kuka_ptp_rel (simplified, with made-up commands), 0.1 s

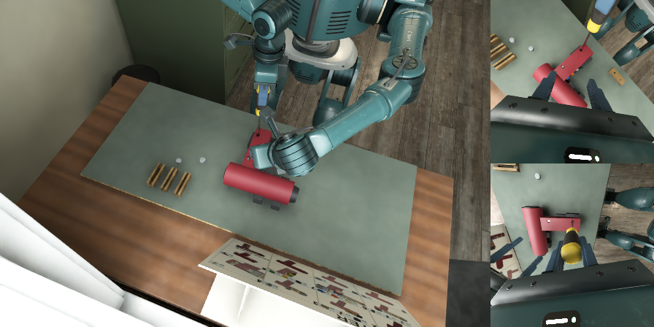R joints 124 22 -108 102 -60 81 146, 406 -49 225, 1 -1 -100, -96 -28 0, 28. L joints 96 4 -100 38 -43 101 73, 519 6 169, -49 -36 -79, -60 80 0, 60. Torso joints 345. Base. Camera 973 99 839, -51 -16 -85, -36 93 3

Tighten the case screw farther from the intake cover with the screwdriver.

R: PTP_REL {A1 0.14, A2 -0.20, A3 0.37, A4 -0.56, A5 0.40, A6 0.56, A7 -0.66}
R: GRIP(18.6)
